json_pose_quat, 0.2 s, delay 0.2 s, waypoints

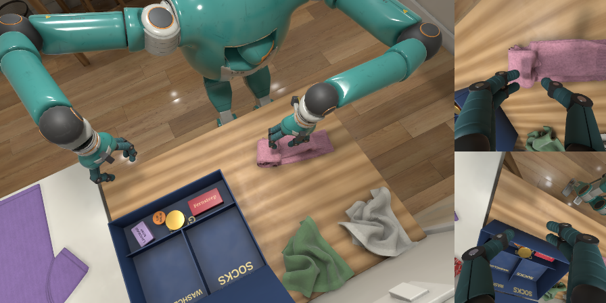R 370 -461 189, -1 1 -100, -58 82 1, 52, tips 0 -35 145, 12 34 147, -12 34 147. L 432 -11 84, -8 -26 -96, 33 90 -27, 35, tips 0 27 145, 12 -25 147, -12 -25 147. Base. Camera 719 -216 852, -39 5 -92, 34 94 -9
{"right": {"position": [0.370, -0.461, 0.189], "rotation": [0.002, 0.302, -0.953, -0.004], "gripper": 0.052, "thumb": [0.000, -0.035, 0.145], "index": [0.012, 0.034, 0.147], "middle": [-0.012, 0.034, 0.147]}, "left": {"position": [0.432, -0.011, 0.084], "rotation": [0.018, -0.173, -0.975, 0.136], "gripper": 0.035, "thumb": [0.000, 0.027, 0.145], "index": [0.012, -0.025, 0.147], "middle": [-0.012, -0.025, 0.147]}, "base": [0.000, 0.000, 0.000]}

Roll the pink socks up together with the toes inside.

{"right": {"position": [0.371, -0.460, 0.190], "gripper": 0.053, "middle": [-0.012, 0.034, 0.146]}, "left": {"position": [0.423, -0.037, 0.087], "rotation": [-0.002, -0.176, -0.984, 0.019], "thumb": [0.000, 0.027, 0.146]}}
